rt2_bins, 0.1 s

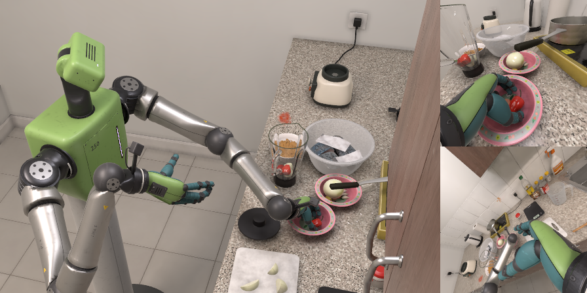R 485 -118 439, 11 95 -29, 92 -21 -32, 96, tips 15 -12 123, 21 106 124, 4 106 125, -13 107 122, -28 104 102. L 741 220 25, 49 15 -86, 24 -97 -4, 49, tips 15 -15 125, 24 -79 125, 6 -79 125, -10 -40 66, -21 -39 60. Camera 998 -985 1388, -34 68 -65, 90 43 -2

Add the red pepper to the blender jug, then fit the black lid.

0 128 128 128 128 128 128 0 128 128 128 128 128 128 128 128 128 128 128 128 128 128 128 128 128 128 128 128 128 184 128 125 128 128 131 128 128 131 128 128 128 128 128 128 128
